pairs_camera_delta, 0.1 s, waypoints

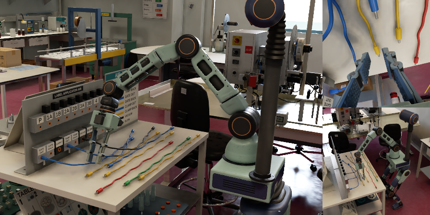R -263 198 1605, -24 96 -17, 89 15 -43, 30. Base. Camera 678, 3 -97 -26

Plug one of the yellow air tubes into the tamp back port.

position x=-6 y=+22 z=-5 rotation rx=-0.2 ry=+0.6 rz=+0.4 | base forward=+0 left=+0 turn_left=+0.0
